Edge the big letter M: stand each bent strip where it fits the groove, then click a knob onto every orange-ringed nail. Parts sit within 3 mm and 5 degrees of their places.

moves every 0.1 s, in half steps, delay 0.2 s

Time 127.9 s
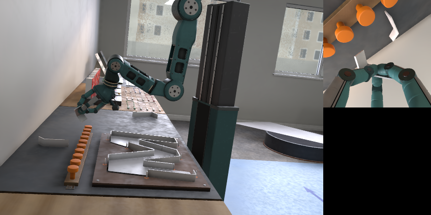C511 R426571564429568483443430457000t500495651i506503651m491505652e517542584

R578508410461526479500
R578508410465524476500
R580508410468522472500
R584508411470520467500
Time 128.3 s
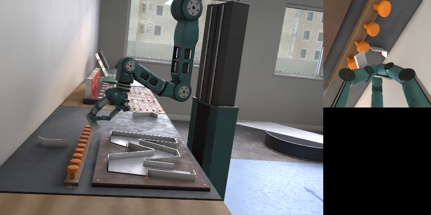C511 R443572545432570478429430494000t500495651i506503651m491505652e524542587

R586508411474518465500
R590508414479518460500
R595508418483518458500
R599508423486516455500
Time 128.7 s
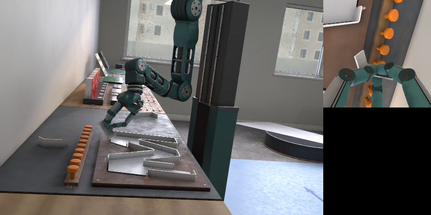C511 R462574526445579472416448519000t500495651i506503651m491505652e524542588

R602508429492514453500
R605508437498514450500
R610512446506514449500
R614518462516514448500
